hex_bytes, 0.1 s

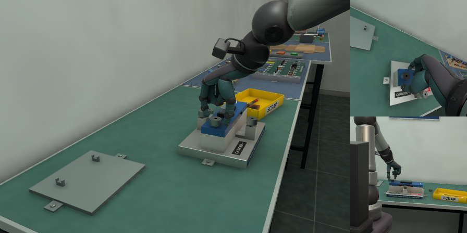R 94 239 617, 0 100 0, -60 0 80, 31, tips 15 15 125, 15 79 126, 6 43 74, -10 40 66, -22 39 59. Camera 346, 0 36 93, 100 0 0

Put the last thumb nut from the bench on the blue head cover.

78388E7737FD8007AAA71800800800800800800800800800800800800800800800
